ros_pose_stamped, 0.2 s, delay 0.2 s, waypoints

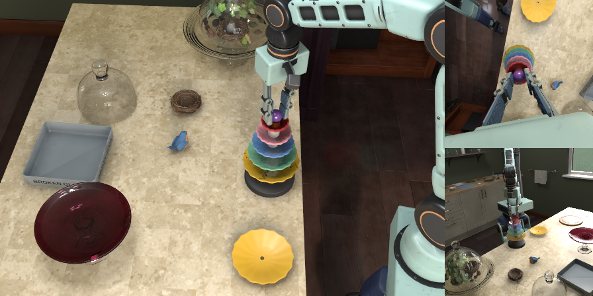R 394 -240 245, 0 0 -100, 76 65 0, 29. Base. Camera 304 624 1143, 16 -62 -77, -97 -24 0
pose: {position: {x: 0.3936, y: -0.2398, z: 0.2452}, orientation: {x: -0.417, y: -0.909, z: -0.002, w: 0.001}}
gripper: {position: 0.0290}
base: {forward: 0.0000, left: 0.0000, turn_left: 0.000}

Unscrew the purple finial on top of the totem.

pose: {position: {x: 0.3934, y: -0.2390, z: 0.2443}, orientation: {x: -0.418, y: -0.908, z: -0.002, w: 0.001}}
gripper: {position: 0.0222}
base: {forward: -0.0003, left: -0.0002, turn_left: 0.000}
